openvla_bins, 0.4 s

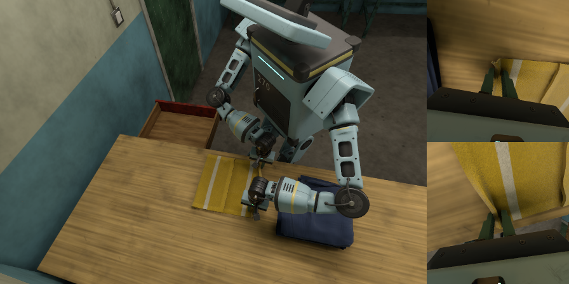R 233 119 1228, 3 57 82, -95 -24 20, 17. L 176 306 1098, 1 61 79, -95 -25 20, 18. Base. Camera 1893, -10 -59 -80

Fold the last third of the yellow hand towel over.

124 127 129 127 128 128 18 124 127 129 128 128 128 20 128 128 128
